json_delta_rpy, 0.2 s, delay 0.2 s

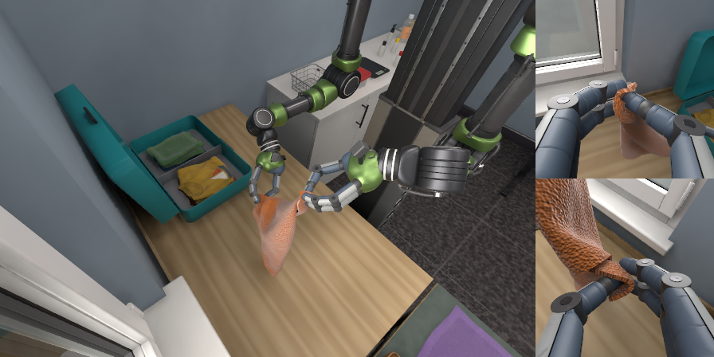R 520 -66 282, 75 51 -42, 65 -69 32, 0, tips 0 -6 145, 12 3 147, -12 3 147. L 534 113 504, 86 -31 -40, -35 -94 -2, 0, tips 0 6 141, 12 -6 144, -12 -8 143. Base. Camera 805 310 942, -41 -49 -77, -79 61 3

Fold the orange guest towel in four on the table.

{"right": {"position": {"x": -0.2, "y": -15.1, "z": 12.0}, "rotation": {"roll": -5.6, "pitch": 0.1, "yaw": -1.2}}, "left": {"position": {"x": -1.6, "y": 7.8, "z": -14.9}, "rotation": {"roll": 1.2, "pitch": 1.2, "yaw": 0.7}}}
